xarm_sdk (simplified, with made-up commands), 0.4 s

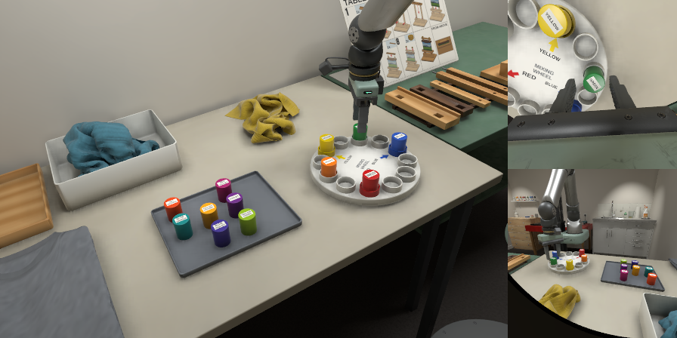R 109 -495 844, 0 -1 -100, -50 -86 1, 50. Base. Camera 715 156 1361, -34 -73 -60, -87 48 -9
arm.set_servo_cartesian([109.2, -495.5, 843.6, 179.6, -0.1, -30.2])
arm.set_gripper_position(389)
base.move(0.0, 0.0, 0.0)

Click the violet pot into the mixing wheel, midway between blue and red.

arm.set_servo_cartesian([190.3, -486.5, 869.8, 179.6, 0.0, -30.2])
base.move(-0.1, 0.0, 0.0)
